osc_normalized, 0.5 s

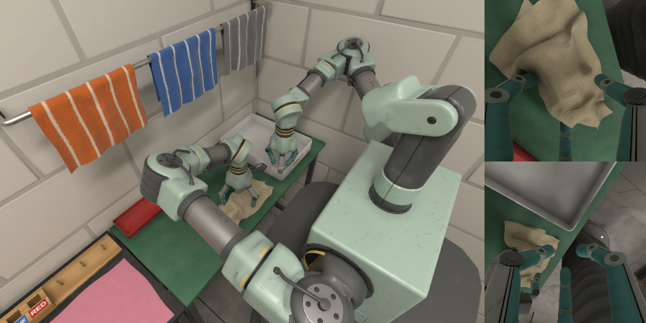R 357 -214 944, 0 0 -100, -100 0 0, 39, tips 0 -28 146, 23 14 147, -24 14 146. L 426 -62 859, 0 0 -100, -100 -3 0, 96, tips 0 56 147, 48 -28 147, -49 -28 147. Base. Camera 49 362 1625, 45 -53 -72, -78 -62 -3

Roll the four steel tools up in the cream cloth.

[0.000, 0.000, 0.000, 0.000, 0.000, 0.000, 0.44, 0.000, 0.000, 0.000, 0.000, 0.000, 0.000, 0.000, 0.000, 0.000, -0.019, 0.001, 0.003, 0.000, 0.000, 0.000, -0.52, 0.000, 0.022, 0.000, 0.017, -0.010, 0.000, -0.019, -0.011, 0.000, 0.000, 0.000, 0.000]
